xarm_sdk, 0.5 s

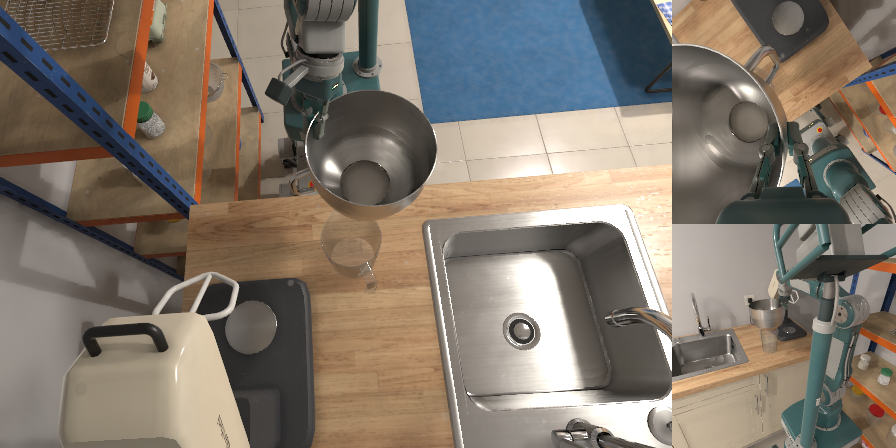R 431 13 1252, 37 -20 -91, -55 -84 -4, 7. Base. Camera 793 57 1775, -35 -4 -93, 8 99 -7
arm.set_servo_cartesian([430.6, 13.1, 1251.6, -177.5, -25.0, -34.3])
arm.set_gripper_position(79)
base.move(0.0, 0.0, 0.0)

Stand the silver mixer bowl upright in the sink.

arm.set_servo_cartesian([479.6, 119.6, 1215.1, -176.5, -24.9, -28.6])
arm.set_gripper_position(5)
base.move(0.0, -0.1, 0.0)
